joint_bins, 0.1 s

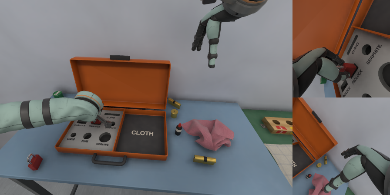R joints 122 73 -70 109 -124 110 -151, 477 -165 362, 0 0 -100, 100 0 0, 81, tips 13 -10 103, 18 89 104, 3 90 105. L joints 83 55 -78 107 69 -94 89, 570 179 52, 9 35 -93, -98 18 -3, 12, tips 14 -24 104, 18 -48 105, 4 -48 106. Torso joints 220. Base. Camera 165 -6 493, 77 -6 -64, -6 -100 1

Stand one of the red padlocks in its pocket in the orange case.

128 128 128 128 128 128 128 255 128 128 128 128 128 128 128 128 128 128 128 128 128 128 129 127 0 128 128 128 128 128 128 128 128 128 128 128 128 128
